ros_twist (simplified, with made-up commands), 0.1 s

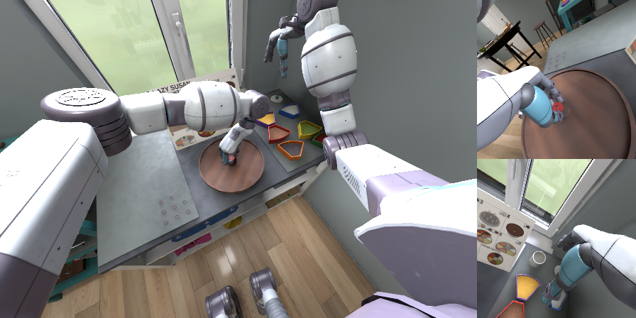R 808 -437 324, -1 0 -100, 100 0 -1, 119, tips 21 -14 152, 30 130 154, 6 130 155. L 582 -141 90, 0 0 -100, 48 -88 0, 16, tips 19 -36 153, 35 -73 155, 9 -73 154. Base. Head -22 56. Camera 201 -26 673, 51 -20 -83, -37 -93 0

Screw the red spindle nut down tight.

right_twist: {linear: {x: 0.000, y: 0.000, z: 0.000}, angular: {x: 0.00, y: 0.00, z: 0.00}}
right_gripper: {position: 0.119}
right_thumb: {thumb_x: 0.000, thumb_y: 0.000, thumb_z: 0.000}
right_index: {index_x: 0.000, index_y: 0.000, index_z: 0.000}
right_middle: {middle_x: 0.000, middle_y: 0.000, middle_z: 0.000}
left_twist: {linear: {x: 0.000, y: 0.000, z: 0.000}, angular: {x: 0.01, y: -0.02, z: -0.05}}
left_gripper: {position: 0.016}
left_thumb: {thumb_x: -0.002, thumb_y: 0.018, thumb_z: 0.005}
left_index: {index_x: 0.004, index_y: -0.020, index_z: 0.005}
left_middle: {middle_x: 0.000, middle_y: -0.016, middle_z: 0.005}
cmd_vel: {linear: {x: 0.000, y: 0.000}, angular: {z: 0.00}}
head: {pan: 0.00, tilt: 0.00}
